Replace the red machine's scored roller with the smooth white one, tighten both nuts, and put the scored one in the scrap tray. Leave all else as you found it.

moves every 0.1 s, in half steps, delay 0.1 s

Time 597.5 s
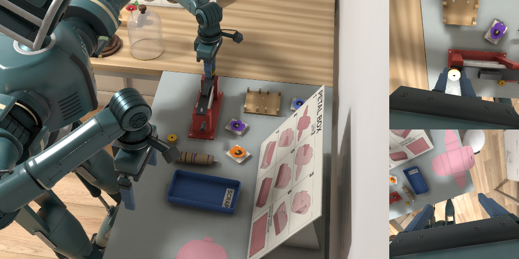C547 R468736438501600500468500405110e404709408 L507798596500600500449500414027e459744654

L500502500501622498500
L500502500503622499500
L500502500502614501500
L500502500502572501500
L500502500500530500500
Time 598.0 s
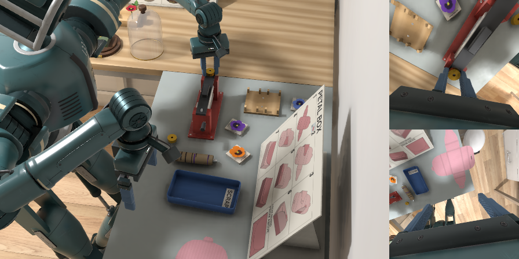C547 R468736438501600500468500405110e404709408 L507798596500600500400500492027e459744654

hold
hold
L500502500500498500490
hold
hold
hold
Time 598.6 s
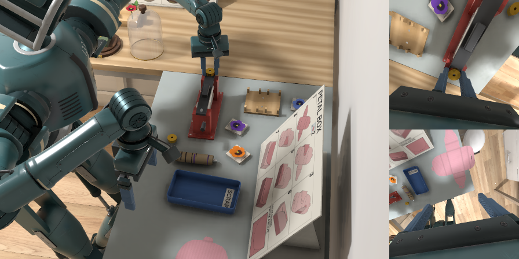C547 R468736438501600500468500405110e404709408 L507798596500600500400500495026e459744654

L500502500500502500500
L500502500500522500500
L500502500500544500500
L500502500500556500500
L500502500500558500500
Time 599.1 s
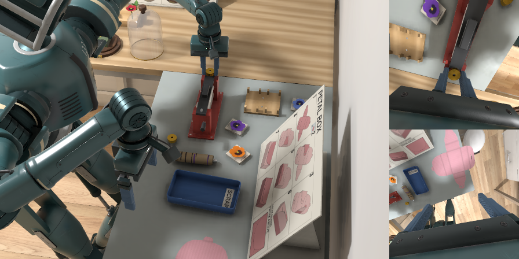C547 R468736438501600500468500405110e404709408 L507798596500600500402500521026e459744654

L500502500501556498500
L500502500501558498500
L500502500502558501500
L500500500500558500500
L500500500500558500500
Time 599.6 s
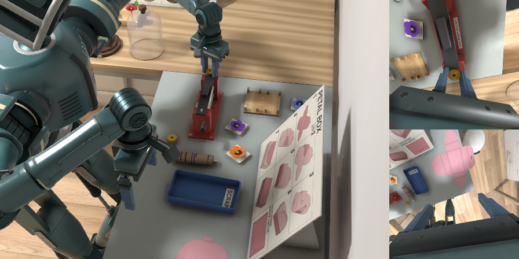C547 R468736438501600500468500405110e404709408 L507798596500600500425500566026e459745654

L500500500500560500500
L500500500501560498500
L500500500501558498500
L500500500500498500500
hold
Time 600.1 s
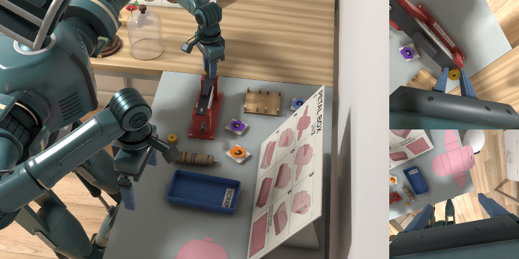C547 R468736438501600500468500405110e404709408 L506799596500600500454500589027e459744654

hold
hold
hold
L500500500500498500514
hold
hold
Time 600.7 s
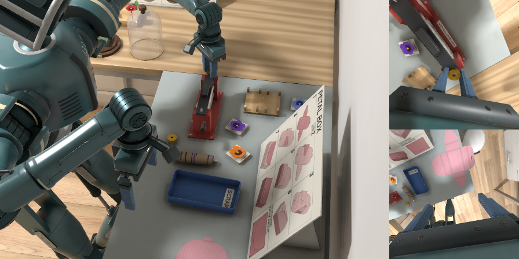C547 R468736438501600500468500405110e404709408 L507799596500600500447500585036e459745654

hold
hold
L500496500
L500492500
L500484500
L500478500500500500504
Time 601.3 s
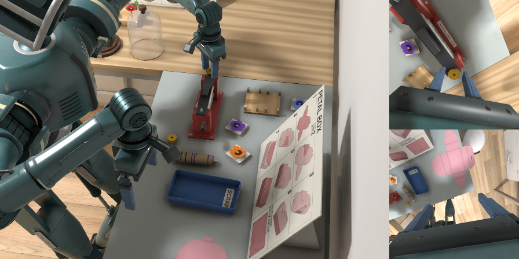C547 R468736438501600500468500405110e404709408 L507797596500600500447500585041e459744654

L494472489500504500500
L483468472500510500500
L465472446500518500500
L448480420500528500500
L437494403499534502500
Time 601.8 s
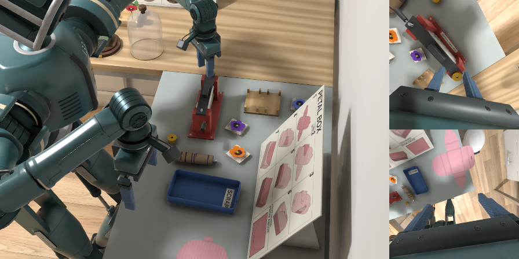C547 R468736438501600500468500405110e404709408 L500790585500600500458501591045e464747650

L437506398500534500500
L436522400500534500500
L437534403500534500500e565548422
L439550408499534502500
L445566414499532502500
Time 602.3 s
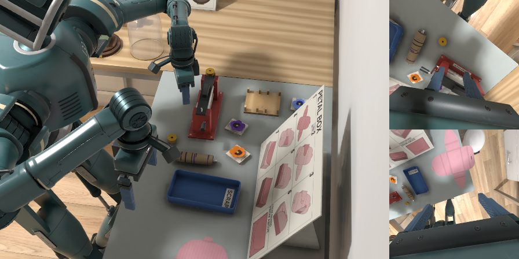C547 R468736438501600500468500405110e404708408 L484797560500600500488500599045e481760632

L455580433499526502500
L469586454498520499500
L484574475498512499500
L494552489498508499500
L497528497
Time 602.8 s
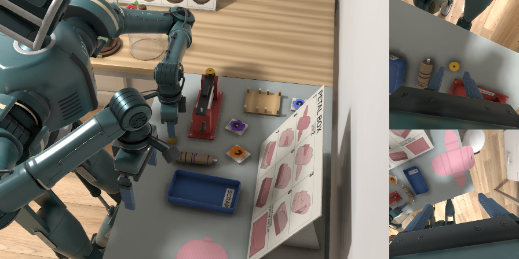C547 R468736438501600500468500405110e404708407 L477816549500600500504500600045e483772623

hold
L500502500
hold
hold
L499506502
L501514503
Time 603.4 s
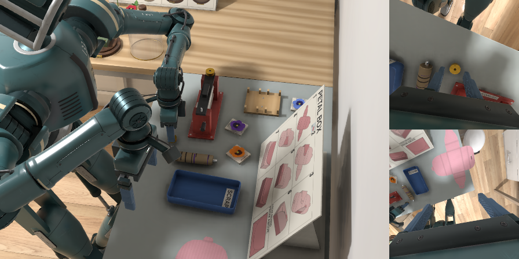C547 R468736438501600500468500405110e404708407 L477817549500600499504501600045e482772623

L501520503
L499522502
L500520500
L500516500
L500510500
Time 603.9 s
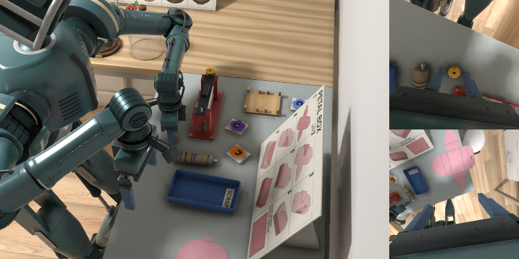C547 R468736438501600500468500405110e404708407 L477822549500600500504500600045e481774624

hold
hold
L500500500500500500477
hold
hold
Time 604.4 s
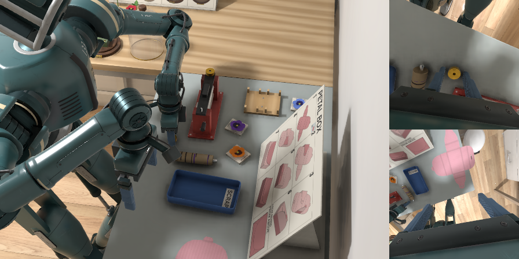C547 R468736438501600500468500405110e404708407 L477823549500600500504500600033e480774624

hold
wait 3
L500496500
L500492500
L500488500
L500484500502500501500
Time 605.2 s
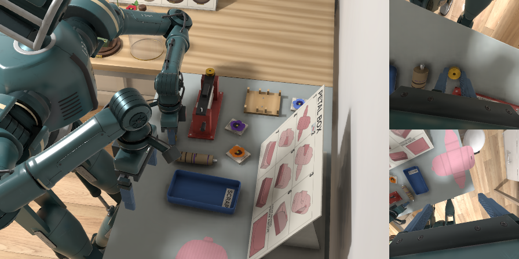C547 R468736438501600500468500405110e404708407 L477822549500600500504500600027e481773624

L500468500
L503450499
L506422500500484500500
L509400504500462500500e533438493
L518396505500434500500e536414501
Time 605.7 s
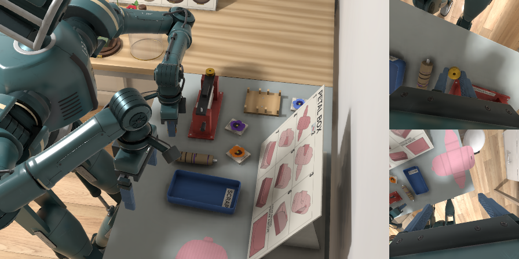C547 R468736438501600500468500405110e404709407 L478809549500600500497500600027e485766622

L525406508501408503500e528408505
L529430509501392503500e514436508
L531450510500386500500e505462510
L531470508500384500500
L531480508500382500500e499474514
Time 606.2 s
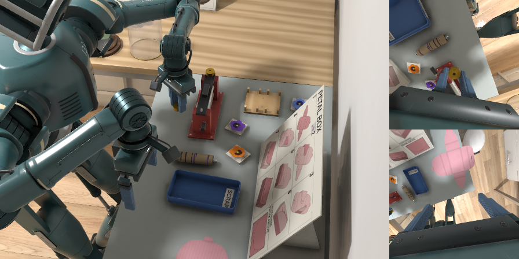C547 R468736438501600500468500405110e404709408 L485789551500600500422500562027e489752624

L531490508500382500500e497472514
L531496508498382499500e494480515
L531506508498384499500
L531510508500382500500
L529512507500382500500
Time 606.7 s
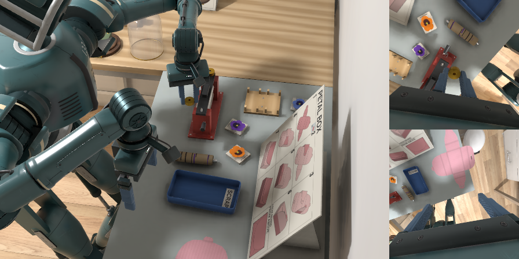C547 R468736438501600500468500405110e404709408 L493788553500600500407500463027e488748627

L528516506498382499500
L525520508498388499500
L523522507498394499500
L516520504500418500500
L510514502500442500500e499498504
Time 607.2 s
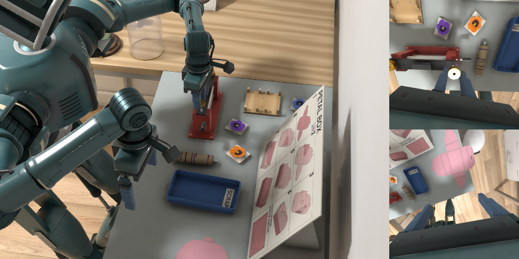C547 R468736438501600500468500405110e404709408 L499793555500600500480500402027e487751628

L504508501500470500500e499496502
L502502501500488500500
hold
hold
L498500499
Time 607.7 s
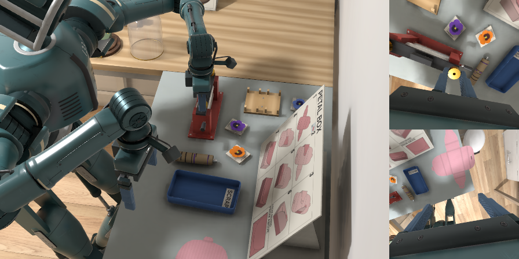C547 R468736438501600500468500405110e404709408 L500794555500600500500500400027e487751628

L496500500
L493500502
L496504500
L498508499
L500512500
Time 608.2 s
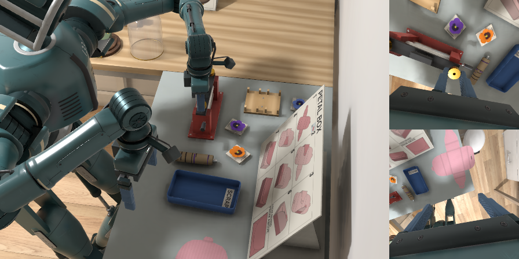C547 R468736438501600500468500405110e404709408 L499795555500600500500500400027e486751628

L500512500
L500500500
hold
hold
hold
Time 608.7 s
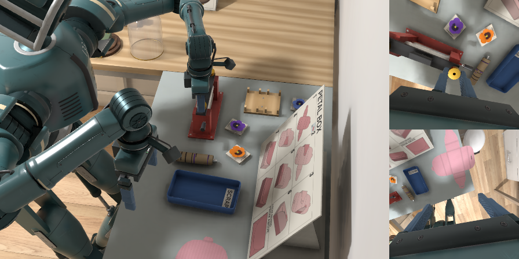C547 R468736438501600500468500405110e404709408 L499795555500600500500500400027e486751628

hold
hold
L500496500
L499492502
hold
L500496500
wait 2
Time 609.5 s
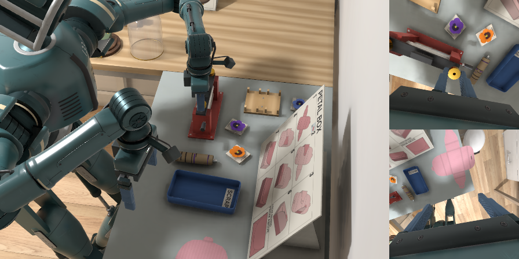C547 R468736438501600500468500405110e404709408 L499794555500600500500500400027e486751628

hold
L500502500498500499500
hold
L500506500
L500510500
L500512500
L500512500
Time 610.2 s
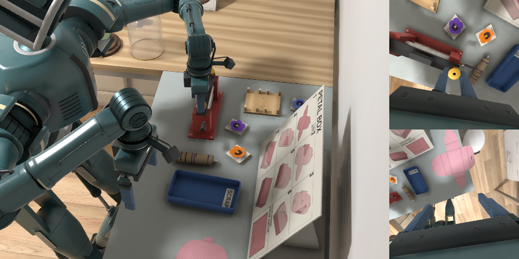C547 R468736438501600500468500405110e404709408 L499796555500600500500500400027e486751629

L500512500
L500510500
L502506501
hold
L500500500
hold
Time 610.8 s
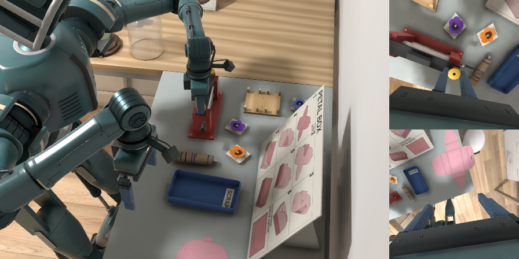C547 R467736438501600500468500405110e404709408 L499797556500600500500500400027e486752629

hold
hold
hold
hold
L502502501500548500500
L502502501500596500500
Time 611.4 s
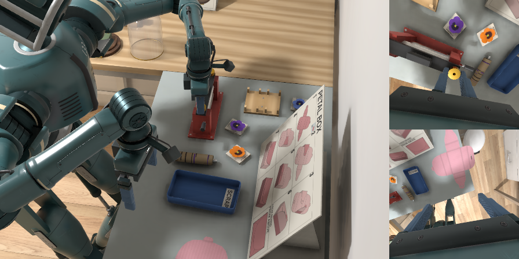C547 R468736438501600500468500405110e404709408 L499797556500600500488500401027e486752629

L501502498503618499500
L501502498503620499500
L501502498501622498500
L501502498500622500500
L501502498500622500500e500494500
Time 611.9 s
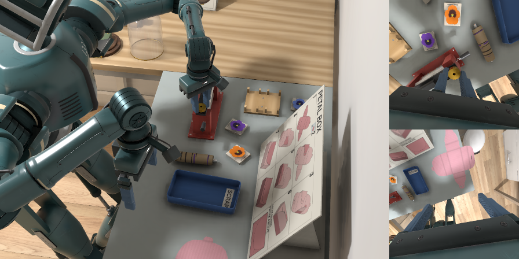C547 R468736438501600500468500405110e404709408 L499797556500600500407500463027e486752629

L499502497503622499500
L499502497501622498500
L499502497500622500500
L497502497500620500500
L497502497500620500500e502490501
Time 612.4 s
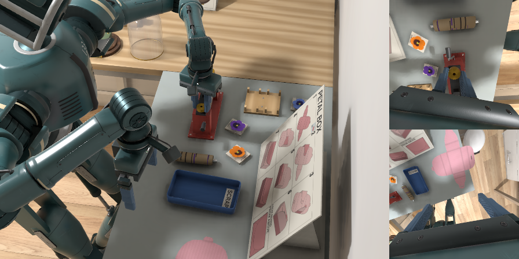C547 R468736438501600500468500405110e404708407 L499797556500600500423500564027e486751629

L496502499502622501500
L496502499502624501500
L496502499500622500500
L496502499500622500500
L496502500500622500500
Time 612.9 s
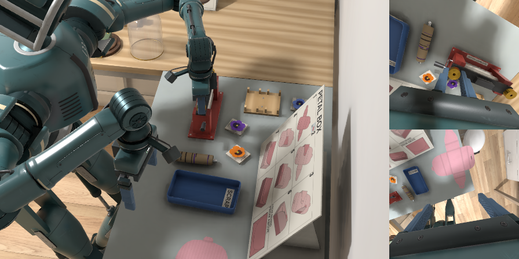C547 R468736438501600500468500405110e404709408 L499797555500600500520500598027e486749629

L497502501502622501500
L500502500502622501500
L500502500500614500500e500492500
L498502499501574498500
hold
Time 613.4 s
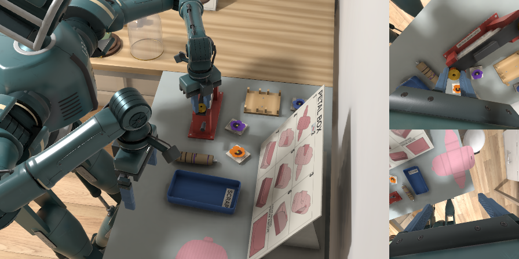C547 R468736438501600500468500405110e404709408 L499797556500600500592500540026e486748629

hold
hold
L500500500500500500500
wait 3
L498502499500450500515
L498502499499402502508
L500502500497378501500
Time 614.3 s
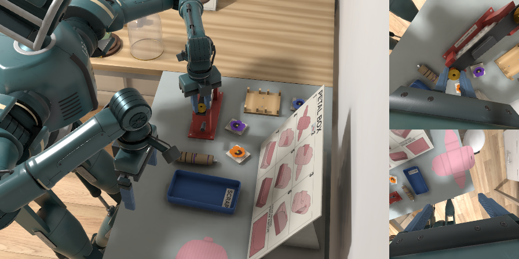C547 R468736438501600500468500405110e404709408 L499798555500600500582500557033e486749629

L502500501498376499500
L500500500500376500500e501502496
L501500498499376502500
L501500498499376502500
L500502500500376500500e501502498
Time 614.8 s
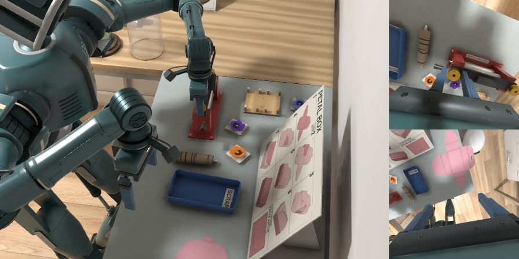C547 R468736438501600500468500405110e404709408 L499798555500600500487500599034e486750629

L500500500500376500500
L500500500498378499500
L500500500498374499500
L500500500497376501500e499498502
L500500500499376502500
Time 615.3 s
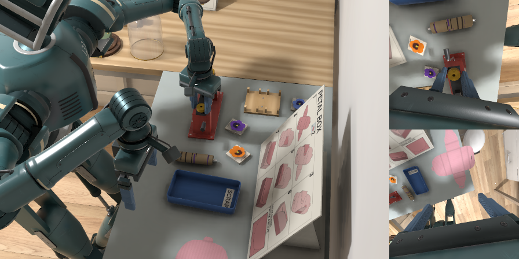C547 R468736438501600500468500405110e404709407 L499798555500600500405500532034e486751629

L500500500499378502500
L498502499499378502500
L500500500498376499500
L500500500500378500500
L500500500499378502500e500500500
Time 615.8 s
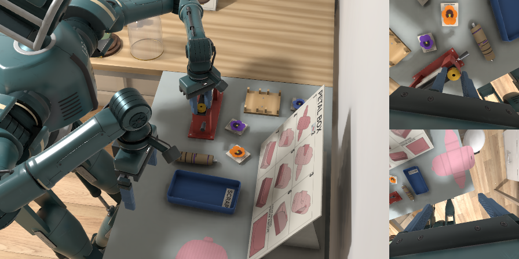C547 R468736438501600500468500405110e404709408 L499798555500600500428500430034e486753629

L500500500497376501500
L500500500498376499500
L500502500500376500500
L500500500500378500500
L500500500497376501500e499498502
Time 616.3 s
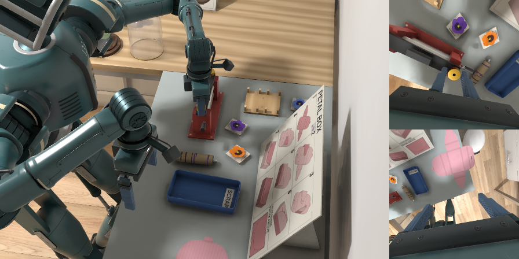C547 R468736438501600500468500405110e404708407 L499798555500600500530500404034e486754628

L500500500497376501500
L500500500498376499500
L500500500500384500489
L500500500500426500500
L500500500500478500500
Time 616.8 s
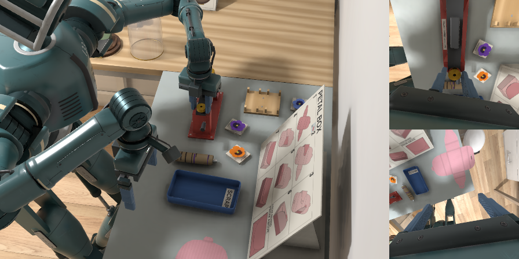C547 R468736438501600500468500405110e404709408 L499798556500600500598500478028e486755628

L498500499500544500500
L498500499500594500500
L498500499500620500500
L498500499502624501500e501490503
L498500499503626499500
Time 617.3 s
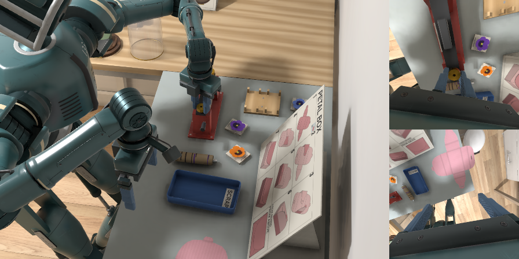C547 R468736438501600500468500405110e404709408 L499798555500600499569500427026e486754629

L498500499503626499500
L498500499502624501500
L498500499502626501500
L498500499502622501500
L498500499502624501500
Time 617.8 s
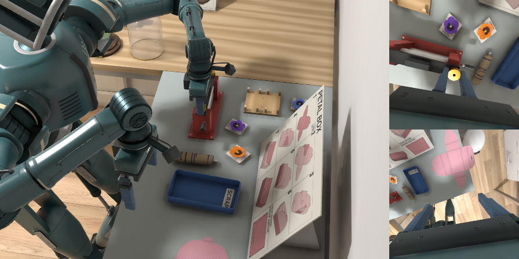C547 R468736438501600500468500405110e404708407 L499798556500600500466500406026e486753629

L498500499502624501500e503492499
L498500499501624498500
L498500499501626498500
L498500499503624499500
L498500499503624499500
